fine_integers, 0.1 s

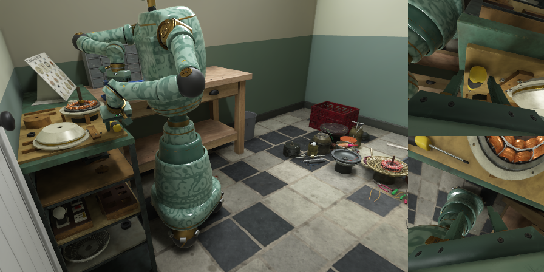R 272 -54 917, 7 5 -100, 61 -79 0, 51. L 360 187 852, 3 -57 -82, 100 5 1, 54. Base. Camera 502 1223 1237, -43 -80 -42, -87 49 -5
27176,-5361,91733,-29513,-9981,-1237,5082,36005,18684,85175,18247,19046,-5663,5416,0,0,0

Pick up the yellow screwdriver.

27189,-5364,91726,-29512,-9980,-1235,5082,36081,18670,84971,18252,19047,-5642,5416,-4,-9,-1
